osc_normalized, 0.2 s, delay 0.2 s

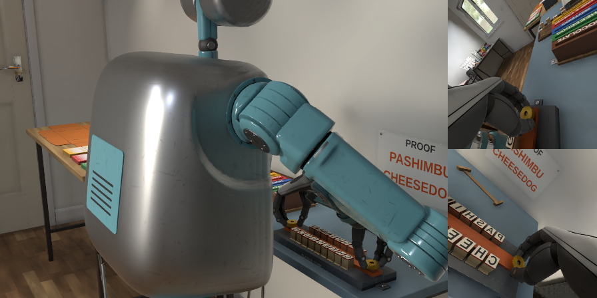R 397 -142 47, 3 0 -100, 99 -14 3, 23, tips 15 27 124, 24 65 126, 6 66 125. L 397 147 46, -2 2 -100, 65 -76 -3, 22, tips 15 -27 124, 24 -65 125, 6 -64 125. Base. Camera -433 -982 589, 47 85 -24, 87 -49 -3

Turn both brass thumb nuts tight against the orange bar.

[0.000, -0.003, 0.002, -0.003, 0.005, 0.147, 0.50, -0.002, -0.042, 0.007, 0.001, 0.025, 0.003, 0.000, 0.019, 0.004, -0.001, 0.001, -0.003, 0.001, 0.000, 0.159, 0.50, -0.003, 0.045, 0.007, 0.003, -0.026, 0.004, 0.000, -0.020, 0.004, 0.000, 0.000, 0.000]
